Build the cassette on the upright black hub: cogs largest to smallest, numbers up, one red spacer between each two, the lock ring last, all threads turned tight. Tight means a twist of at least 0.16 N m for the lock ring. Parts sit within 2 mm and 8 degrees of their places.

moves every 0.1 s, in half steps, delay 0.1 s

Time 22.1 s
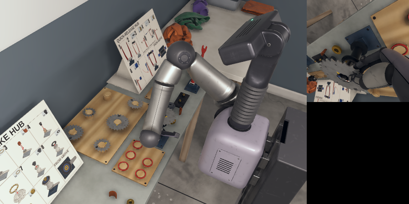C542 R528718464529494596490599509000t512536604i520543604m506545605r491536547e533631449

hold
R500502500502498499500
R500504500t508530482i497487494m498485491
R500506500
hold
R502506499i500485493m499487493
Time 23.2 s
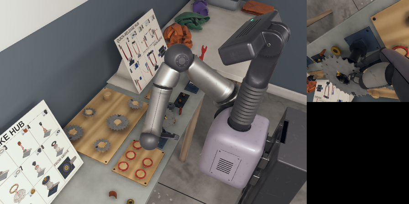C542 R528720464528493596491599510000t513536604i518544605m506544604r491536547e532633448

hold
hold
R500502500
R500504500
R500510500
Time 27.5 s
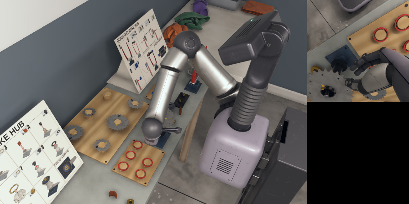C542 R525717452527531591480594473015t513525605i520553605m505553605r492534555e541628464

R500434527470492505500
R503442543462490507500e606488608
R505454553458488506500
R507468556457488504500
R505476557456488505500
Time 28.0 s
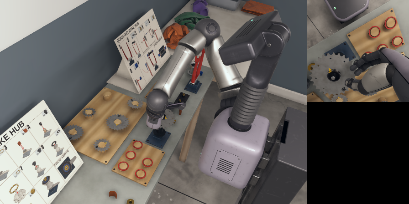C542 R525706461518555581479583448015t513525605i520553605m505553605r492534555e562626485

R505484557456488505500
R503490558456488505500
R501498560457488504500
R502502562457488503500
R502508562459488502500
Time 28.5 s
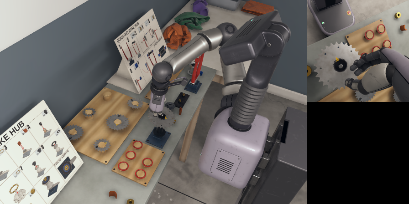C542 R526705473510580560483560422015t513525605i520553605m505553605r492534555e584639502

R502512562461488501500
R502520554467490502500
R501524544477492501500
R500528527487496500500
R500526513
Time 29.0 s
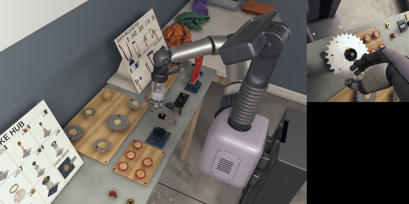C542 R526710484506591540488541409015t513525605i520553605m505553605r492534555e593651506

R499518502
hold
hold
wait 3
R499496498
R497496497
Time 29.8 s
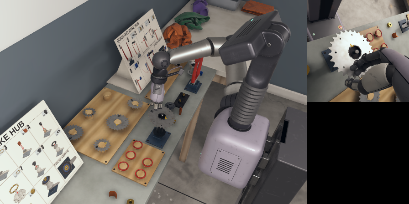C542 R526712484506591540488540409015t513525605i520553605m505553605r492534555e593652507

hold
hold
hold
hold
R502502499
R502506499
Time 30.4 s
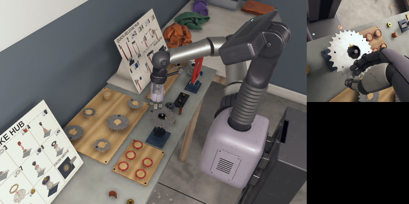C542 R525712484506591540488541409015t513525605i520553605m505553605r492534555e593651507

R502508499
R501508498
R501508498
R501508498
R499508498
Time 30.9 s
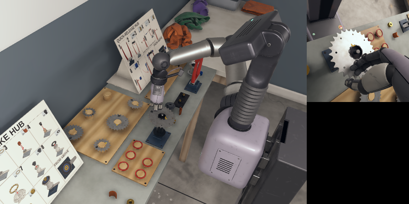C542 R526714484506591540488540409015t513525605i520553605m505553605r492534555e593652507

R499508498
R499506498
hold
hold
hold
